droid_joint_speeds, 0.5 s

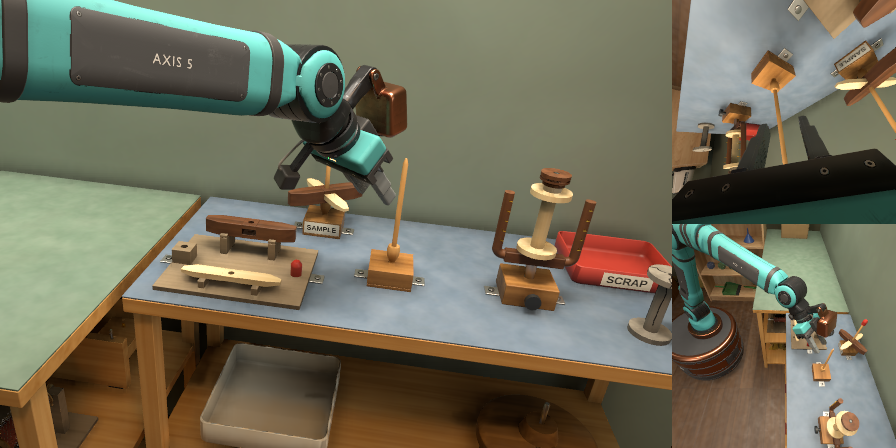R joints 52 18 84 -7 36 11, 617 -737 163, 35 -58 -74, 85 52 0, 41. Camera -91 -510 453, 88 -22 -43, -20 -98 8

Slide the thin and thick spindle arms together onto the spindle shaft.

[-0.35, -0.12, 0.26, -0.86, 0.36, 1.47, 0.63]
